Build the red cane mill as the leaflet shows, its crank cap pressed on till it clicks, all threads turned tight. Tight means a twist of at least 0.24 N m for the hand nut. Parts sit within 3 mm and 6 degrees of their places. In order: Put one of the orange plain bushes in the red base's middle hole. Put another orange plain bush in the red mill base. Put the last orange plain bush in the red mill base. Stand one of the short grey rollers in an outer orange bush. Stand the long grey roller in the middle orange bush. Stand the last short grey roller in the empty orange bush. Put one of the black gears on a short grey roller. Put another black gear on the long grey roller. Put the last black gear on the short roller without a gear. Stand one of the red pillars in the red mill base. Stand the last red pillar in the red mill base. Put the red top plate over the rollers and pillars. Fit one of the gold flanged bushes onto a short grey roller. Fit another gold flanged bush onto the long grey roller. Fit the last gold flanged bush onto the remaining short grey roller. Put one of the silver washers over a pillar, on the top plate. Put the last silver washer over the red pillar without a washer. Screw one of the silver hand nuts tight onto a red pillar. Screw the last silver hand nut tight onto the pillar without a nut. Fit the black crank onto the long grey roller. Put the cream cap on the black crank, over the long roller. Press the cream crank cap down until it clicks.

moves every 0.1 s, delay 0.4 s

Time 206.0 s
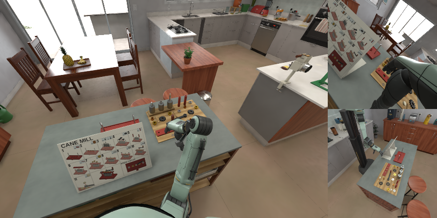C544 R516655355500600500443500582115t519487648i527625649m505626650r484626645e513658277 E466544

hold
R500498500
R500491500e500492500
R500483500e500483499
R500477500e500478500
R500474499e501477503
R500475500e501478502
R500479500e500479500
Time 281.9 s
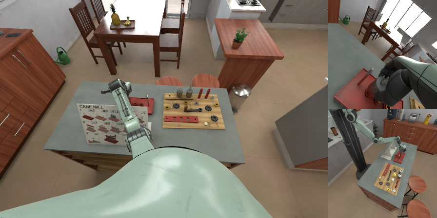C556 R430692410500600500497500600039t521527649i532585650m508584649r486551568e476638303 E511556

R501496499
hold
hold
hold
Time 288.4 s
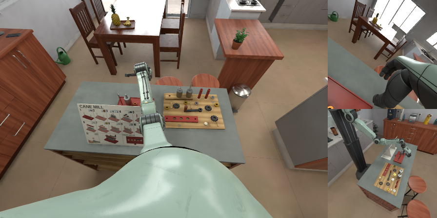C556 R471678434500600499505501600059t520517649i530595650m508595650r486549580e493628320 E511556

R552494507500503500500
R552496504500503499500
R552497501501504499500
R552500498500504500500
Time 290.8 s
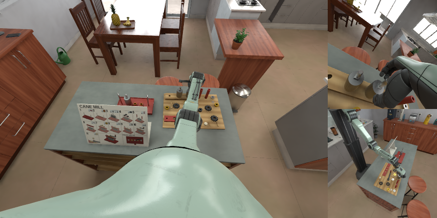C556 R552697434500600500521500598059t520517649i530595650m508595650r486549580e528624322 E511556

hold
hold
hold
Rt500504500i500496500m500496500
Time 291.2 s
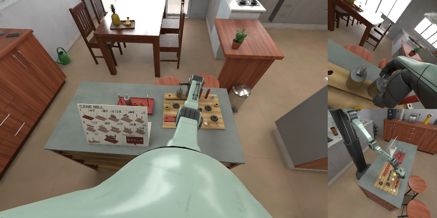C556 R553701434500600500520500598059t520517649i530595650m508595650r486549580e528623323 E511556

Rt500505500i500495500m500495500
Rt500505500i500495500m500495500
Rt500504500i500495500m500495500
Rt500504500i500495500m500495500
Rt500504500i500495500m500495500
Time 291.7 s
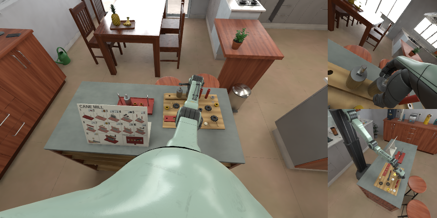C556 R553701434500600500520500598053t520520649i530592650m508592650r486549580e528623323 E511556

Rt500499500i500495500m500495500
Rt500506499i500496499m500497499
Rt501522495i499490498m499491497r500500497
Rt503537489i498484495m499485494
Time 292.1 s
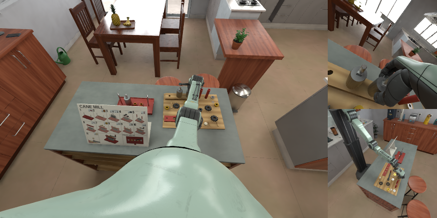C556 R553701434500600500520500598043t520524649i530586650m508586650r486549580e528623323 E511556

Rt504540487i498481495m499483494r500500496
Rt504540487i498479494m500481493r500500497
Rr500500497
Rr500500497
Rr500501497
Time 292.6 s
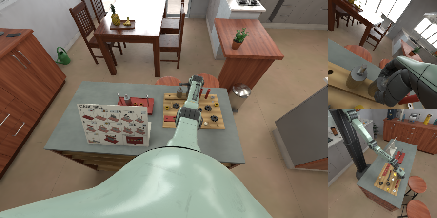C556 R552701434500600500520500598039t519526648i530585650m508584649r486549577e528623323 E511556

R500496500r500501497
R499491500
R499480501r500501497
R500465502
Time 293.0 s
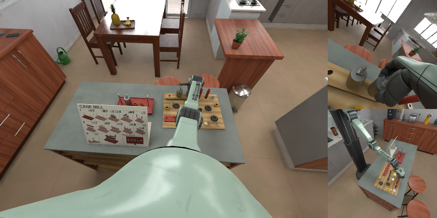C556 R553701434500600500520500598039t519526648i531584650m509584649r486549572e528623323 E511556

R497453503501499500500
R492444503500498500500t505540486r500501498
R485443507500498500500
R478446511500498500500
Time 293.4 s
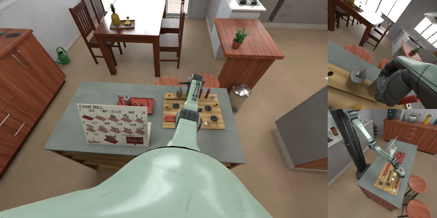C556 R552695433500600500520500598039t519526649i531584650m509584649r486551569e527625320 E511556

R469454511500498500500
R461461512500498500500
R454470510500498500500
R450479507500498500500
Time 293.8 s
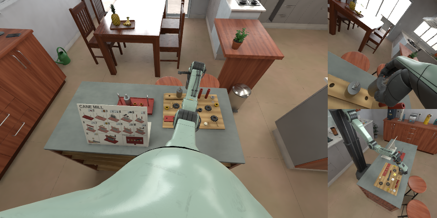C556 R546673437500600500518500598039t519526648i531584650m509584650r486552567e525624322 E511556

R448488504500498500500
R447494501500498500500
R446499497500498500500
R447502494500498500500
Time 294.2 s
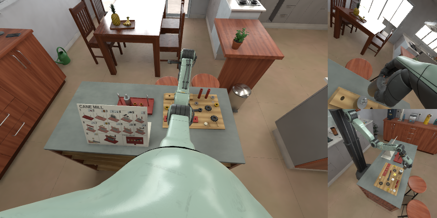C556 R526661441500600500515500599039t519526648i531584650m509584650r486552567e516621326 E511556

R448506490500498500500
R450509487501498501500
R451511484500497501500
R452513482
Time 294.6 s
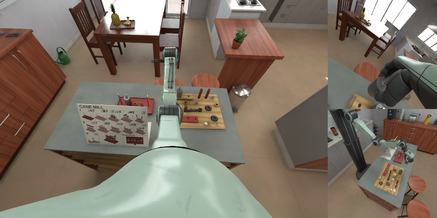C556 R506661440501600500512500599039t520526648i531584650m509584650r486552567e508623325 E511556

R454514480500498500500
R455515478501498500500
R456516475500498500500
R458516473500498500500
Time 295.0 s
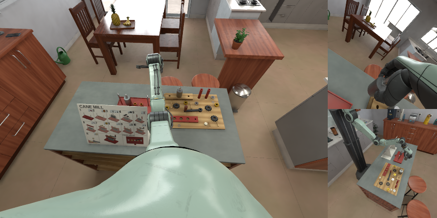C556 R481669433500600500509500600039t520526648i531584650m509584650r486552567e495629319 E511556

R460517473500498501500
R462519471500498501500
R467519473500498500500
R475517477
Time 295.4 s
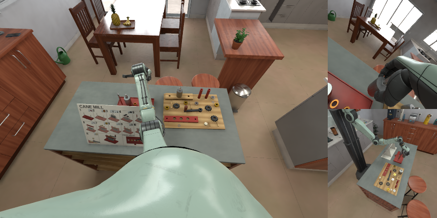C556 R461677422501600501506499600039t520526648i531584650m509584650r486552567e487636310 E511556

R485514485
R494511493t506540486
R500507498
R501502500
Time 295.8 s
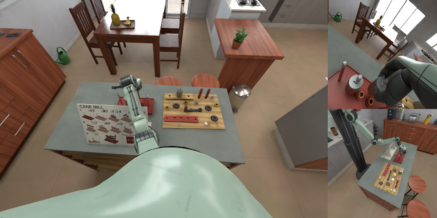C556 R448686412501600501503499600039t520526648i531584650m509584650r486552567e484641303 E511556

R501498500
hold
hold
hold
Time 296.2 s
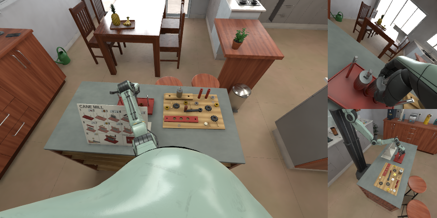C556 R445692409501600500503500600039t521526649i531584650m509584649r486552567e482643299 E511556

hold
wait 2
R500495498
Rt503540486
hold
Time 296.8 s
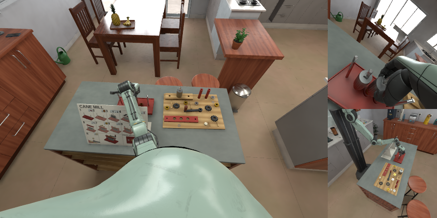C556 R445692409500600500503499600039t521526649i531585650m509584649r486552567e483643300 E511556

hold
R498497500499499501500
R496498500499497501500
R498499500
R500501499
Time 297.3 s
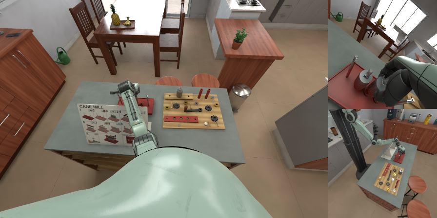C556 R445692409500600500503500600039t521526649i531584650m509584650r486552567e483643299 E511556

R500500499
R500499499
R501498499
R501499499
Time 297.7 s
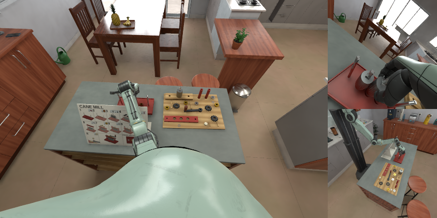C556 R444693409500600499501501600039t521526649i531584650m509584650r486552567e483643300 E511556

R500502499
R500505499
R501503499
R501499499
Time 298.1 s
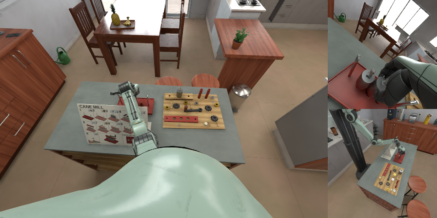C556 R444695409500600499501501600039t521526649i531584650m509584650r486552567e483643300 E511556

R500497499
hold
hold
hold
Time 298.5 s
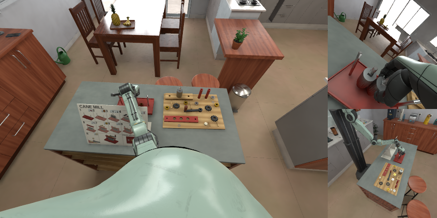C556 R444698409500600499501501600039t521526649i531584650m509584650r486552567e483643300 E511556

hold
R501500499t502531491i498484496m499486495
Rt500511498i499494499m500495499
Rt500499500i500501500m501500500
Rm500501500
Ri500501500
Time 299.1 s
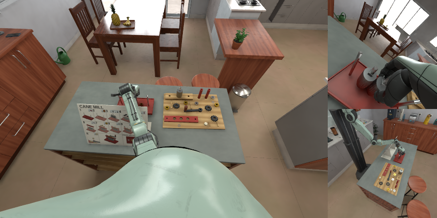C556 R444698409500600500501500600039t521526649i531584650m509584649r486552567e483643300 E511556

R500500499t500500499m500501500
Rt500498500i500503500m500503500
Rt500494500i499507500m500507500r500499504
R500500500t499493500i499509499m500509499r500499506
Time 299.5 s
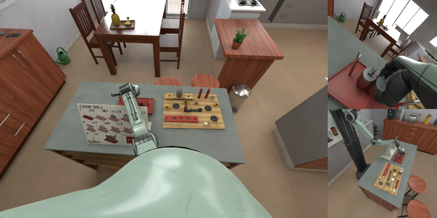C556 R444698409500600500501500600043t521524649i532587650m509586650r486552567e483643300 E511556

Rt499496500i500505500m500505500r500499506
Ri500501500r500499506
Rr500499506
Rt500501500r500498505
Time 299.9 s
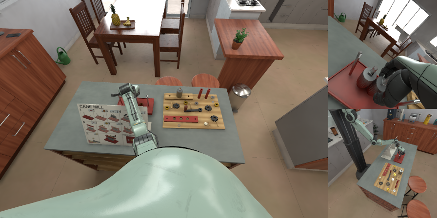C556 R444698409500600500501500600055t520519649i531593650m509593650r486551571e482643300 E511556

hold
hold
hold
hold
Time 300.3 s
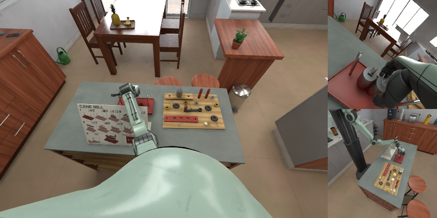C556 R444698409500600500501500600058t520517649i531595650m509594650r486549578e482643300 E511556

R500501500
hold
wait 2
R500494500t500499500i500501500m500501500
R500487500
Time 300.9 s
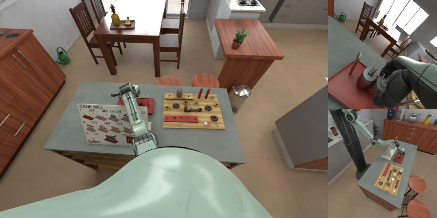C556 R444698409500600500501500600058t520518649i531595650m509594650r486548579e482643300 E511556

R502477501
R506469502
R518466505
R531468508
R541474510
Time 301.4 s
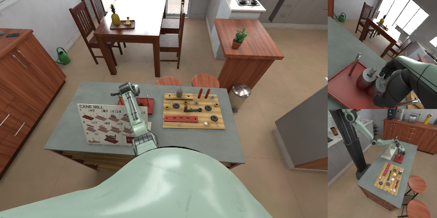C556 R444694409500600500501500600059t520517648i531595650m509595650r486548579e483643300 E511556

R546481512
R548487513500501500500
R548490513
R549493513
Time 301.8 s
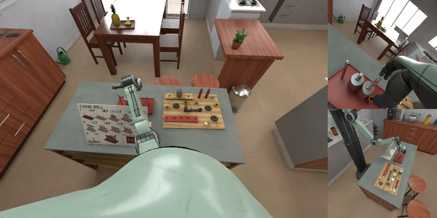C556 R452681412500600500501500600059t520517648i531595650m509595650r486548579e485642303 E511556

R550495513500501499500
R550498513
R550500513
R550502513
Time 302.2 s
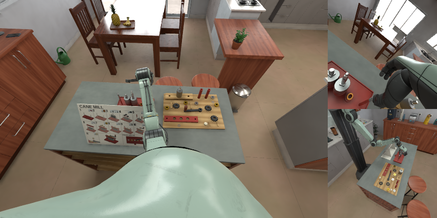C556 R475674418499600500501500600059t520517648i531595650m509595650r486548579e496641307 E511556

R549505512500501500500
R549508512
R548512512
R547516512501501499500
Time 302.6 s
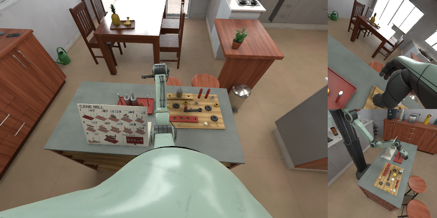C556 R498674425500600500502500600059t520517648i531595650m509595650r486548579e505638312 E511556

R543521511
R533526508
R522528505
R510523503
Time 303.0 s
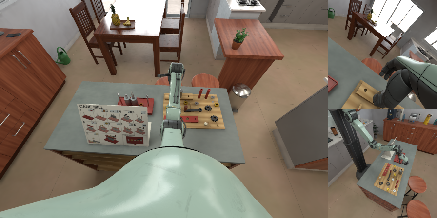C556 R519678431500600499503501600059t520517648i531595650m509595650r486548579e515633316 E511556

R502515501
R499507500
hold
hold
